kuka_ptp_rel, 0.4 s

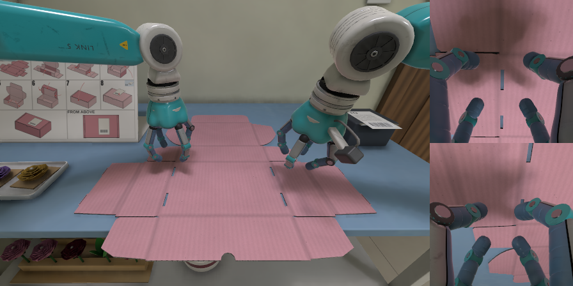R joints 64 48 -73 107 61 -75 29, 466 -169 67, 23 6 -97, 68 70 21, 39, tips 0 -27 122, 26 0 122, 0 25 122, -25 0 122. L joints 70 26 -72 73 -108 82 15, 516 98 51, 4 1 -100, 71 -70 2, 59, tips 0 36 123, 36 0 123, 0 -36 124, -37 0 123. Torso joints 453. Base. Head 0 32. Camera 166 0 287, 85 0 -53, 0 -100 0

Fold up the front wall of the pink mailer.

R: PTP_REL {A1 -3.22, A2 -6.37, A3 -5.59, A4 18.80, A5 -18.12, A6 -9.75, A7 22.28}
R: GRIP(47.5)
L: PTP_REL {A1 0.42, A2 -7.72, A3 -1.10, A4 -6.99, A5 0.08, A6 -0.57, A7 0.79}
L: GRIP(59.3)
